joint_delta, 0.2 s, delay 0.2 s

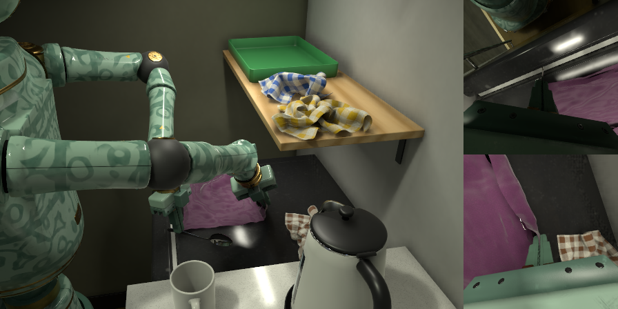R joints 84 -6 -116 48 -110 43 -26, 616 72 46, 43 28 -86, 90 -21 38, 2. L joints 89 18 -120 110 83 -69 80, 371 43 23, 11 -9 -99, 65 76 0, 1. Torso joints 385. Base. Camera 348 -768 679, 18 86 -48, 98 -21 -1

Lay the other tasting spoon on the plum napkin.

R500500500499499500501498 L512515506498523521334499 B500500500
